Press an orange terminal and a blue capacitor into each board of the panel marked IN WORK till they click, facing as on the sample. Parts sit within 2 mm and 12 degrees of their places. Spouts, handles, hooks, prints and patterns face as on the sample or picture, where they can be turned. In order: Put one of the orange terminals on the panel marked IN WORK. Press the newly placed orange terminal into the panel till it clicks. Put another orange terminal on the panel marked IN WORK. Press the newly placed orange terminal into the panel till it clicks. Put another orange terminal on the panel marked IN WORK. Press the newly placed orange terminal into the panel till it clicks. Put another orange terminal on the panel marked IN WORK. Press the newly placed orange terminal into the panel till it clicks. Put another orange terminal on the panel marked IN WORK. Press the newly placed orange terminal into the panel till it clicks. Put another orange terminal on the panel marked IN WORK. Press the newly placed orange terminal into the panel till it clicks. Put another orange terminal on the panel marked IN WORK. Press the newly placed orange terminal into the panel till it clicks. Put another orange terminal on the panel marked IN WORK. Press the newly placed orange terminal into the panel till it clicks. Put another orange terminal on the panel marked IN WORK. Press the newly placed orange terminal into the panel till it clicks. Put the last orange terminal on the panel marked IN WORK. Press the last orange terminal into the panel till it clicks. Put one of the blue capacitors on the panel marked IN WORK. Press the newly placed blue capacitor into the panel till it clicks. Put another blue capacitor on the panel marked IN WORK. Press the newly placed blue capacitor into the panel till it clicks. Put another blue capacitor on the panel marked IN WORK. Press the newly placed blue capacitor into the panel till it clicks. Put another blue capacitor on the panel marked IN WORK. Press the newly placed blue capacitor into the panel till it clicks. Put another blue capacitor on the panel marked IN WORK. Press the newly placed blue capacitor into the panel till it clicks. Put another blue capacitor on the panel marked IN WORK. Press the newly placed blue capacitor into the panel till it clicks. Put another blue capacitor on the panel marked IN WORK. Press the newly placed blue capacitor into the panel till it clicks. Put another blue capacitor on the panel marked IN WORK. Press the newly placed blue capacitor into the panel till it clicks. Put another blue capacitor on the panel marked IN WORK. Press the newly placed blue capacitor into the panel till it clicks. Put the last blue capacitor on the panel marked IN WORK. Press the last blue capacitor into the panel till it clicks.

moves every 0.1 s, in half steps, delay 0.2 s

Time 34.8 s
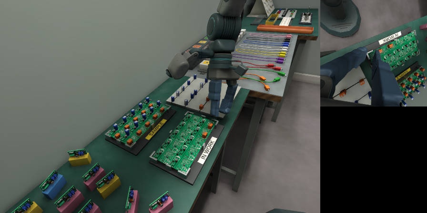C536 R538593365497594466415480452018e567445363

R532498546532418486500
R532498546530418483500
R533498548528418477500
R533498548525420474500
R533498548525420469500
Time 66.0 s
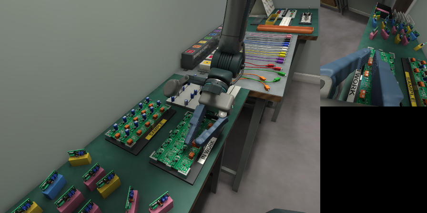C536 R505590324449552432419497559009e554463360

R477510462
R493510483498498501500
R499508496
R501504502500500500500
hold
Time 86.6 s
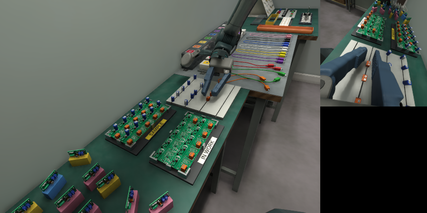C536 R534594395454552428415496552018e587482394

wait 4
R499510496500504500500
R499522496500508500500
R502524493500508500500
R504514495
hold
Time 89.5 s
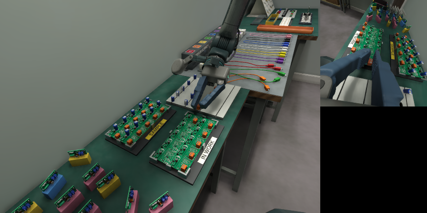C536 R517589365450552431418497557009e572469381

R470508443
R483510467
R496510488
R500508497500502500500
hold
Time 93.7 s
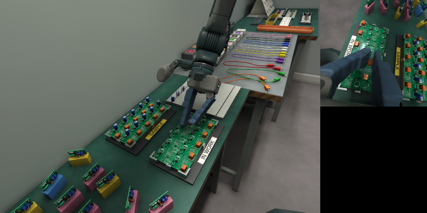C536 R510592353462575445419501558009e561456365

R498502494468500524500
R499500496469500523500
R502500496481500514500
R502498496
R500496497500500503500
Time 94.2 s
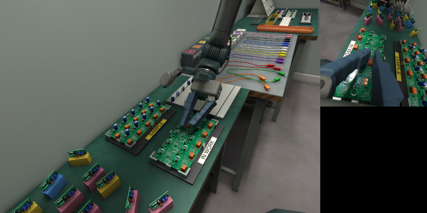C536 R509593352452554431418500557009e563469373

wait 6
R502498499
hold
hold
R502506499
R501512502
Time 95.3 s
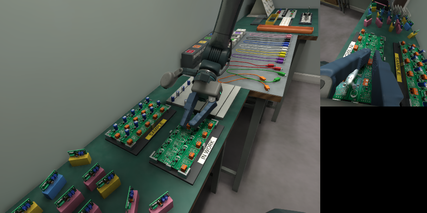C536 R509593351451553431418499557009e563469373

R501516502
R503512500
R502506499
hold
hold
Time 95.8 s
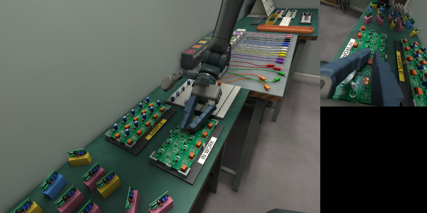C536 R509596352451553431418499557009e563472374

hold
R502498499500500500510
R502498499500500500505
hold
hold
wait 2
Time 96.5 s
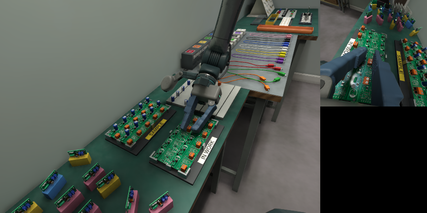C536 R509596352451553431418499557014e563472374

hold
R499498498
R499492498
R500482500
R506476501
R512478503
R518486504
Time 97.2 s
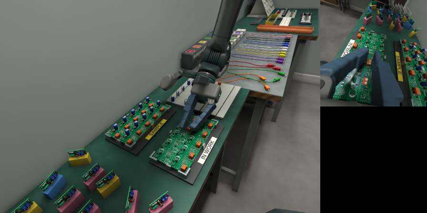C536 R509594352451553431418499557014e563470374

R521494505
R517504503
R509512498
R502520496
R499528496
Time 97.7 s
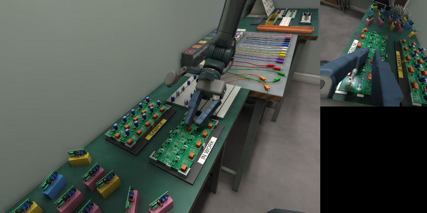C536 R513593353451553431418499557014e565469376

R501530494
hold
R499522496
R500510497
R502502499
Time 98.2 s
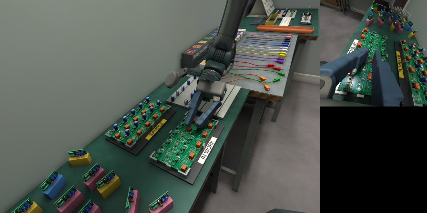C536 R513593353450551430418498557014e565471376

hold
hold
hold
R503490498
R504482499502500499504
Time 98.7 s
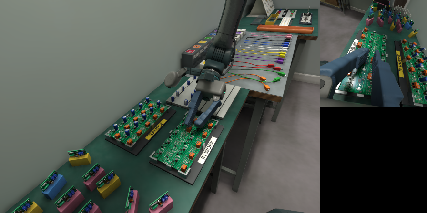C536 R513593353451553431418499557014e565470376

R506482505
R509492516
R520498540500498500500
R533498565498496501500
R545496584500496503500
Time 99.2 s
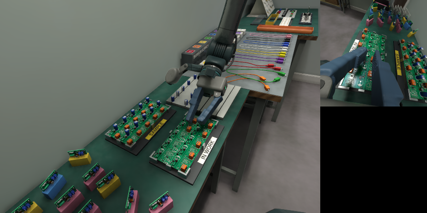C536 R516591359452553430418499557018e568468377

R549496590500496503500
R551498592501496502500
R549498593501494502500
R546498593501494502500
R547500590
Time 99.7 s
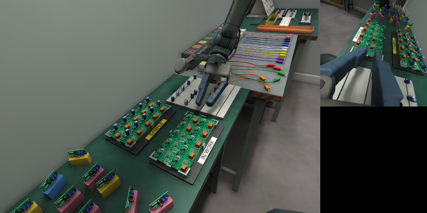C536 R528591381454552428415498553018e581473389

R545502584500496503500
R540506575
R525510551500498500500
R512508526
R504508505
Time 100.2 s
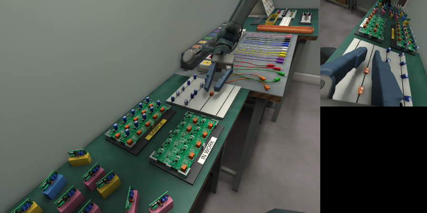C536 R539592402456551426413497550018e591484396

R502504499501500502500
R500502497
hold
hold
hold
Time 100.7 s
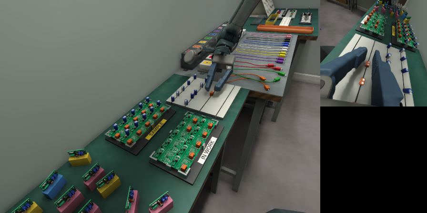C536 R539594403455551427413496550018e591486397

hold
hold
R499498496
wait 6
R500510497500506500500
R502522496502510499500
R505524494502508499500
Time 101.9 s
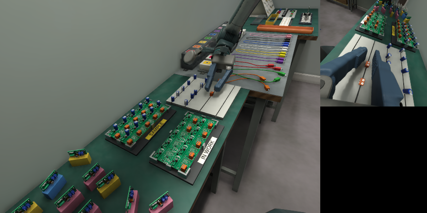C536 R539594403454551427414496551018e591486397

R505512496500504500500
R503504498
hold
hold
R502498496500500500482
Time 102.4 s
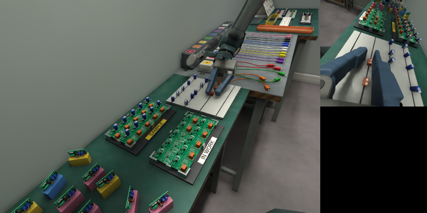C536 R540598403452551429416497555018e592488398

hold
hold
hold
R500490497
R500476497
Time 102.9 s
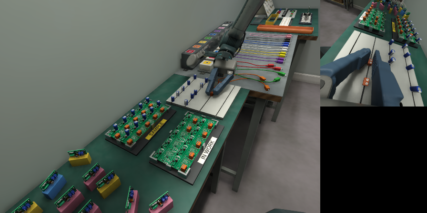C536 R540598403452551429416497555009e592488398

R497462492
R493460488
R482466469
R468476444
R455484419500500500500
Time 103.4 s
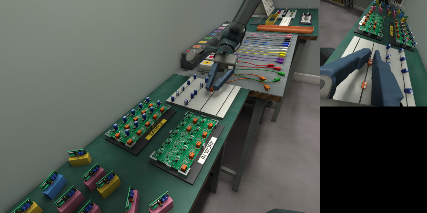C536 R537590398452551429416497555009e591480396

R448492406500502500500
R446496403
R446496403500502500500
R444496404
R444496404500502500500
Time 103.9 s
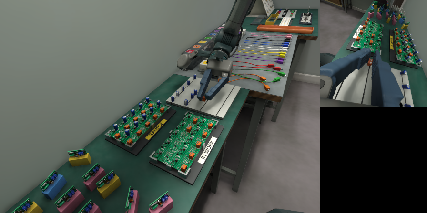C536 R524589377451551430417497556009e579471387

R445498402500502500500
R445498402
R448500406501502502500
R453504416
R463508433500502500500
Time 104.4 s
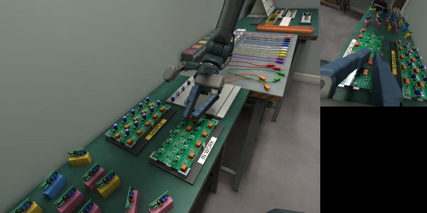C536 R508590350449552431418496557009e564467374

R477510459
R491510482
R498508494
R502504499
hold
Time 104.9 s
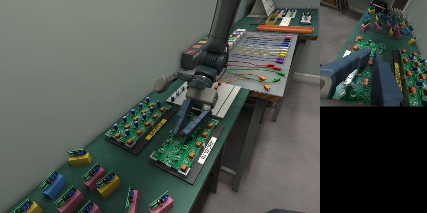C536 R503593343449552431419497558009e558469368

hold
hold
hold
hold
R503498500
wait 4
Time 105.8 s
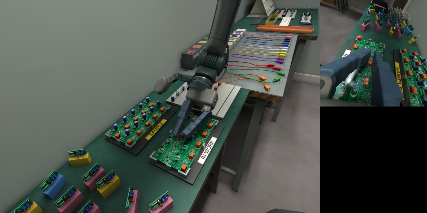C536 R503593343449552431419497558009e558469368

hold
hold
R502504499500502500500
R502510499
R500514497500502500500
R499512498
R502506499
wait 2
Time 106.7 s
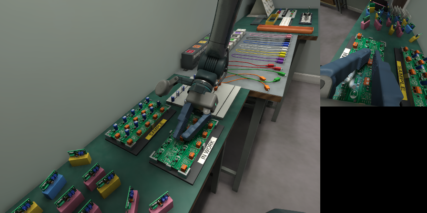C536 R503596343448552432419497559009e557472368

hold
R502500499500500500510
R502500499500500500505
hold
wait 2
R502496499
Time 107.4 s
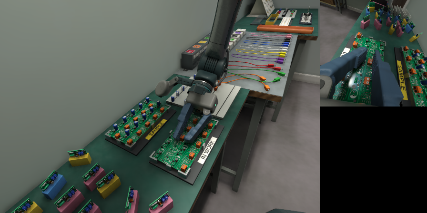C536 R503596343448552432419497559014e557472368

R500490500
R500480500
R506476501
R512480503
R518488504
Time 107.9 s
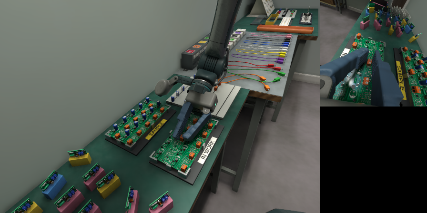C536 R503593343448552432419497559014e558470368

R520494507
R516502505
R508512501
R502520496
R501528494
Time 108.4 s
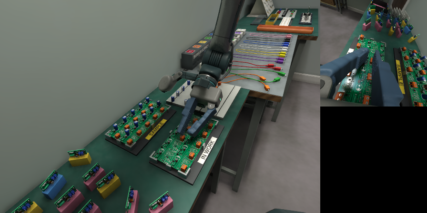C536 R507593344448552432419497559014e560469370

R500530493
hold
R501522494
R502508496
R502502496
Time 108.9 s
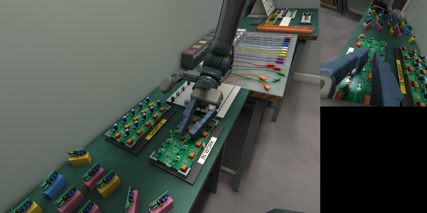C536 R507593345447550431419496559014e560471371

R502502496503500498500
hold
hold
R503490498
R504482499502500499504
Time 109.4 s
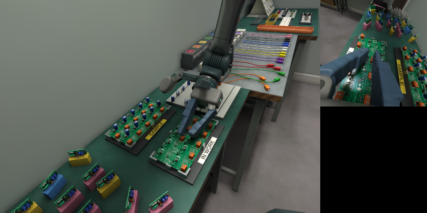C536 R507593345448551432419496559014e560470370

R506484505
R511492514
R524496539
R536496565500498500500
R546496583
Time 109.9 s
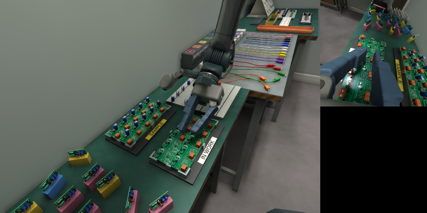C536 R508591347448552432419496559018e563467372

R551498589500496500500
R552498591
R553498592500496500500
R552498591
R552500591500498500500
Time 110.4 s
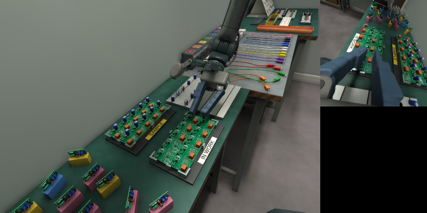C536 R521591369450552431418496557018e576471385

R549498590500498500500
R549498590500496500500
R549498590
R551500589500498500500
R549502583500498500500
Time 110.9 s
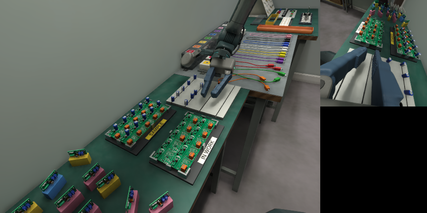C536 R536591396452551429416497554018e589478395

R541506572
R527508547502498499500
R513508525
R505508506
R501506502501500502500
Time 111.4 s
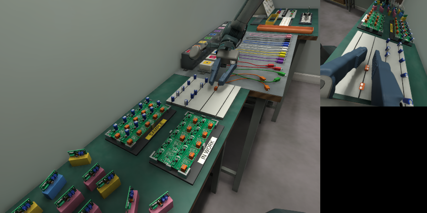C536 R546593412454551428415497553018e597488400

R500502497
hold
hold
hold
hold
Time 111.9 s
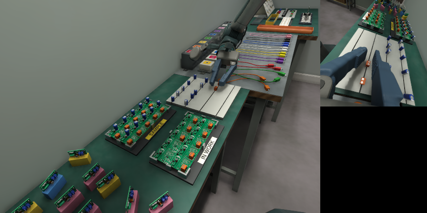C536 R546594413453551428415496552018e597490400

R499498496
hold
hold
R499496496
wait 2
R500498497
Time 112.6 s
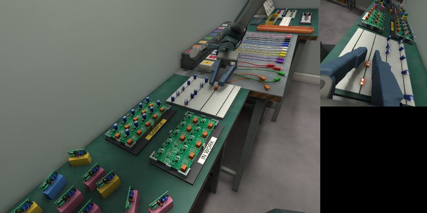C536 R546594412453551428415496552018e597489400

hold
hold
R500510497500504500500
R502522496500506500500
R505524496
R506514495
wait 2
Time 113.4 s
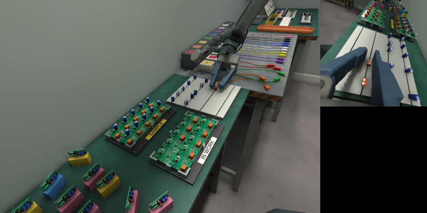C536 R546598412451551429416496555018e598492400

hold
R500498497500500500482
hold
hold
hold
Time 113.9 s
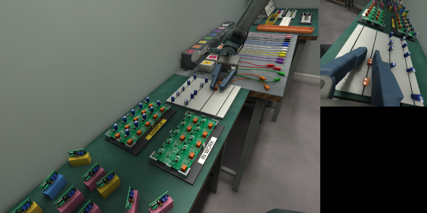C536 R547598412451551429416496555010e598493400

R500488497
R500474497
R498462494
R495460486
R483466467
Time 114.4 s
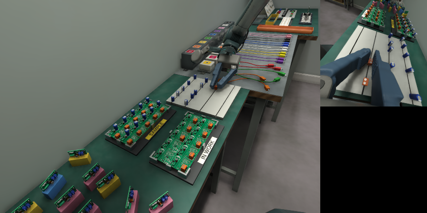C536 R546594412451551429417496555009e598488400

R467476445
R453486423
R447492408
R444494404500502500500
R444496404
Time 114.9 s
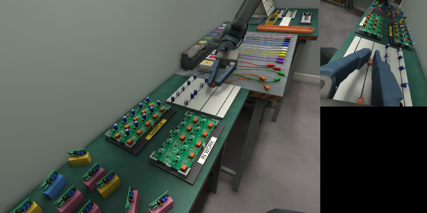C536 R538590400451551429417496555009e590477395

R444498404
R444498404500502500500
R444498404
R444496404
R444496404
